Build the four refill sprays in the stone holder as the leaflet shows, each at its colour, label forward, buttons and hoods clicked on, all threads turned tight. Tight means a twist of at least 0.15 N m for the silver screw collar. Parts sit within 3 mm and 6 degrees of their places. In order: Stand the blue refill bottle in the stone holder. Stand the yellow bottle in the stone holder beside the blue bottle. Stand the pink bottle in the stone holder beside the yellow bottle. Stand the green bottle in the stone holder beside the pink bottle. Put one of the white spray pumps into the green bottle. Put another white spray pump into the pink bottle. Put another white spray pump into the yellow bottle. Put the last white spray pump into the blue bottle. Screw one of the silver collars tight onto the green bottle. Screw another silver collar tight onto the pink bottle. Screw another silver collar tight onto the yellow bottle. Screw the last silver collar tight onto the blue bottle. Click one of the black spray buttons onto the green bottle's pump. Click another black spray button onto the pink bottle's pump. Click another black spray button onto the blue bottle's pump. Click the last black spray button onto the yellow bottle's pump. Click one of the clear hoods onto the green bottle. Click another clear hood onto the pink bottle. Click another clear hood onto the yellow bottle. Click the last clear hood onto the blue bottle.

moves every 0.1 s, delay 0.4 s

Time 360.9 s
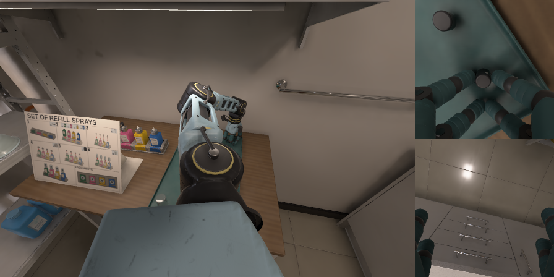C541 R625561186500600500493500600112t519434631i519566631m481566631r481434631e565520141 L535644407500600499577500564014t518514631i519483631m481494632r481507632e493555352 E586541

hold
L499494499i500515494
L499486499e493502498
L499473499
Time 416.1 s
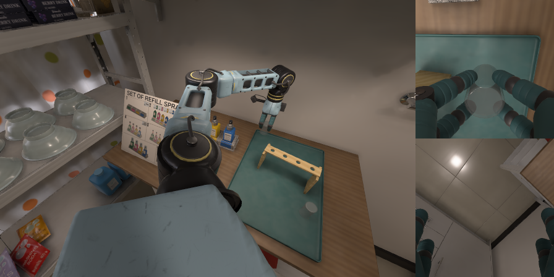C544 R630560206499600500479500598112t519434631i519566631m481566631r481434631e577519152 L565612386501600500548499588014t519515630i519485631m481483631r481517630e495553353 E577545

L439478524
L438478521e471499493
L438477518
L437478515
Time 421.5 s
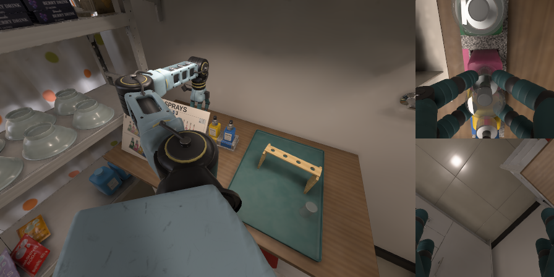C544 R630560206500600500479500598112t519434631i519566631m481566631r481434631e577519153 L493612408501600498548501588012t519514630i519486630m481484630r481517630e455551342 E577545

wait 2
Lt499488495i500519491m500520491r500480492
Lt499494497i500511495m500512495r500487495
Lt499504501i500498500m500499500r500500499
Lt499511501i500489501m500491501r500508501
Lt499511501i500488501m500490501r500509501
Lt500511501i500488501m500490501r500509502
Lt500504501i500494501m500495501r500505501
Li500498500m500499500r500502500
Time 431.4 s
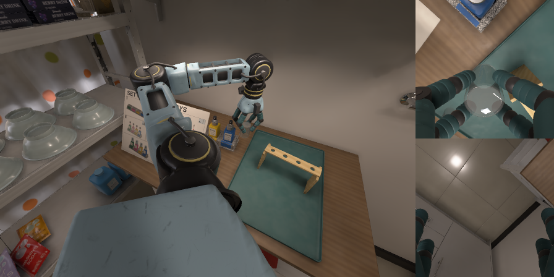C544 R630560206500600500479500598112t519434631i519566631m481566631r481434631e577519152 L536596369501600499596500528016t519515630i519483630m481483630r481516630e462547346 E577545

L461497546
L467506539
L475515528
L484520517
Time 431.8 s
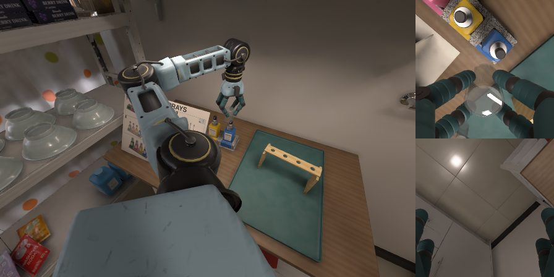C544 R630560206500600500479500598112t519434631i519566631m481566631r481434631e577519152 L521591387501600499596500528016t519515630i519483630m481483630r481516630e459546344 E577545

L491517508
L496510502t499491497i501514495m501514495r501485494
hold
hold
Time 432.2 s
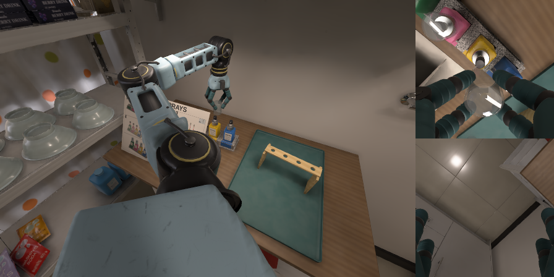C544 R630560206500600500479500598112t519434631i519566631m481566631r481434631e577519152 L513594397500600499596500528016t519515630i519483630m481483630r481516630e459546344 E577545

hold
Li501514495m501514494r501485494
Li501514495m501514494r501485494
Li501514495m501514494r501485494
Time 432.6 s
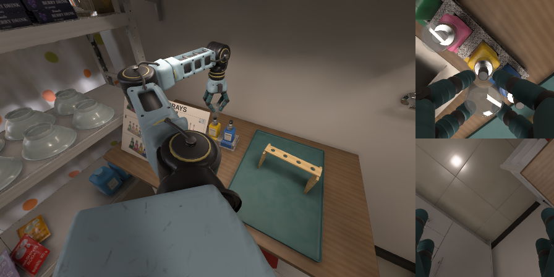C544 R630560206500600500479500598112t519434631i519566631m481566631r481434631e577519152 L511598399500600499596500528016t519515630i519483630m481483630r481516630e458546344 E577545

Li501514495m501514495r501485494
Li501514495m501514495r501485494
Li501514495m501514495r501485494
Li501514495m501514495r501485494
Li501514495m501514495r501485494
Li501514495m501514495r501485494
L500500498i501514495m501515495r501485494
L499504497i501514495m501515495r501485494
L499508496i501514495m501515494r501485494
L499512496500500501500i501514495m501515494r501485494
L499514497i501514495m501515494r501485494
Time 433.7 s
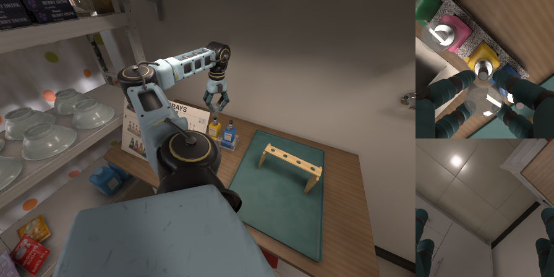C544 R630560206500600500479500598112t519434631i519566631m481566631r481434631e577519152 L511598399500600500596500528016t519515630i519483630m481483630r481516630e458546343 E577545

L499514498i501514495m501515494r501485494
L499512499i501514495m501515494r501485494
L499508499i501514495m501515494r501485494
Li502514495m502515494r502485494
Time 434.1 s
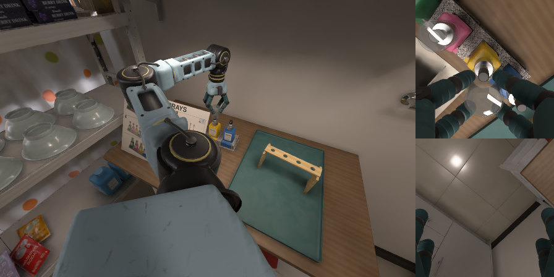C544 R630560206500600500479500598112t519434631i519566631m481566631r481434631e577519152 L511600398500600500596500528016t519515630i519483630m481483630r481516630e458546343 E577545

Li502514495m502515494r502485494
Li502514495m502515494r502485494
Li502514495m502515494r502485494
Li502514495m502515494r502485494
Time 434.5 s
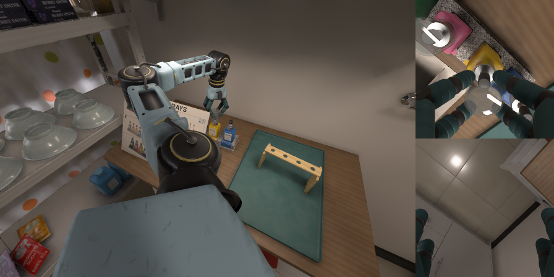C544 R630560206500600500479500598112t519434631i519566631m481566631r481434631e577519152 L511605398499600499596501528016t519515630i519483630m481483630r481516630e458546343 E577545

L499501498t499488495i502519492m502519491r502480491
L499504498501500499500i502520492m502520491r502479491
L500507499i502520492m502520491r502479491
L500508499t499488495i502520492m502520491r502479491e500503500
L499511499i502520492m502520491r502480491e501504501
L499515500i502520492m502520491r502480491e501505501
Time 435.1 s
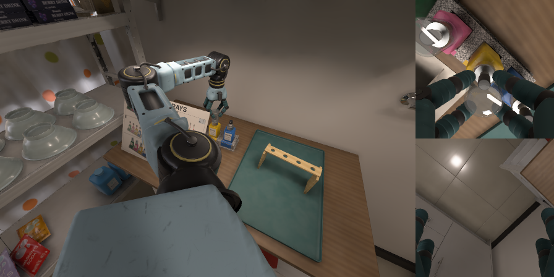C544 R630560206500600500479500598112t519434631i519566631m481566631r481434631e577519152 L511606398499600500596501528015t519515630i519483630m481483630r481515630e458546343 E577545

L499518501i502520492m502521491r502480491
L499519502
L499520503
L500515504t500489496i500519492m500520492
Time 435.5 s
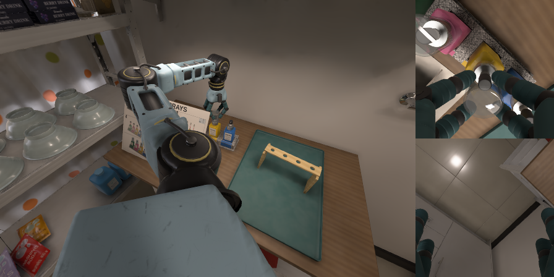C544 R630560206500600500479500598112t519434631i519566631m481566631r481434631e577519154 L511608399500600501596500528014t519514629i519484630m481483630r481515630e458548345 E577545

L499506500
hold
hold
hold
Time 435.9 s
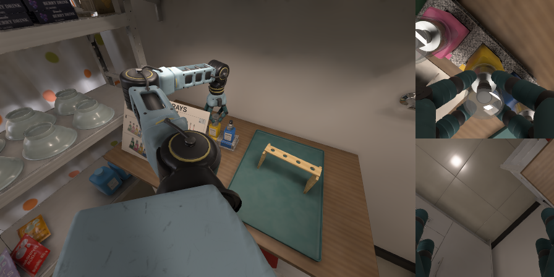C544 R630560206500600500479500598112t519434631i519566631m481566631r481434631e577519152 L511613398500600500596500528014t519514629i519484630m481484630r481515630e458548343 E577545

hold
hold
Lt499488495i500520491m500518493
L499500500500500500500
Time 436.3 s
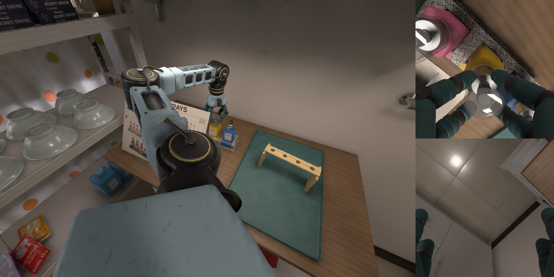C544 R630560206500600500479500598112t519434631i519566631m481566631r481434631e577519153 L512613399500600500596500528013t520514629i519484630m481484630r481515630e459548345 E577545

hold
hold
hold
hold
L499499499500500500500
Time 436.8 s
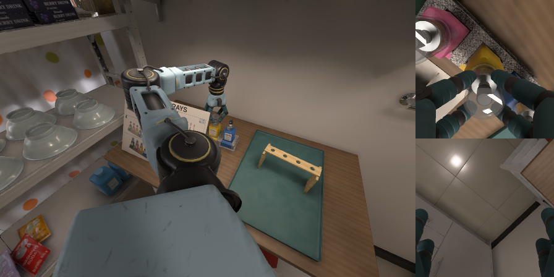C544 R630560206500600500479500598112t519434631i519566631m481566631r481434631e577519153 L512613399500600500596500528013t520514629i519484630m481484630r481515630e459548345 E577545

hold
hold
hold
hold
